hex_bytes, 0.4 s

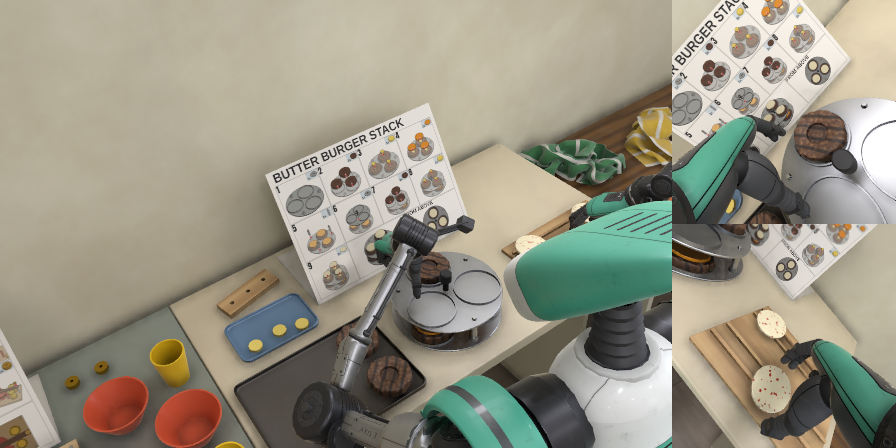R 450 992 1050, 0 100 0, -79 0 62, 80, tips 15 -1 124, 23 94 126, 6 94 126, -10 40 66, -21 39 59. L 39 939 947, 0 100 0, 27 0 -96, 95, tips 15 8 124, 24 -102 126, 6 -102 125, -10 -40 65, -21 -39 60. Base. Camera 1038, -7 64 76, 99 11 0

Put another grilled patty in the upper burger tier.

8008008008008008002C180080080080080080080080080080080080080080080063E8CB8587F3800490048800800800800800800800800800800800800800800800800800800
